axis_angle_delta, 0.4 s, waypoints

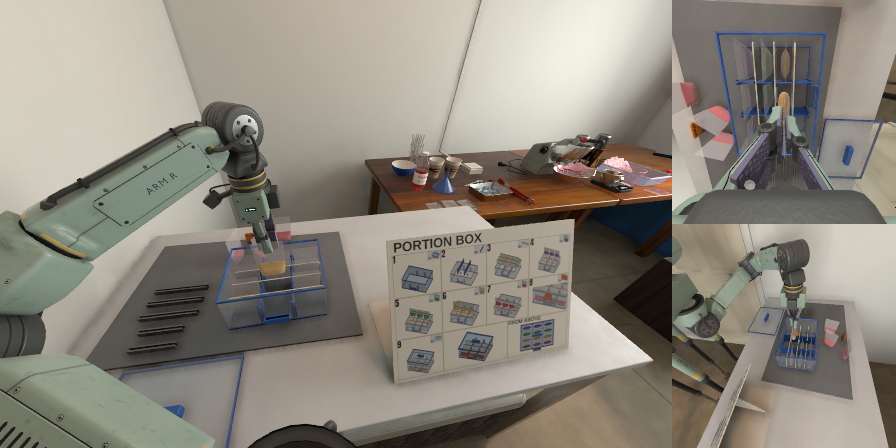R 636 -12 210, -1 -3 -100, -99 17 0, 2. Base. Camera 238 -30 543, 75 -27 -60, -34 -94 0

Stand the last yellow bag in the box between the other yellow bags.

position: 0.0 -0.1 -7.6; rotation: -0.93 0.36 0.03 0.7
base: 0.0 0.0 0.0
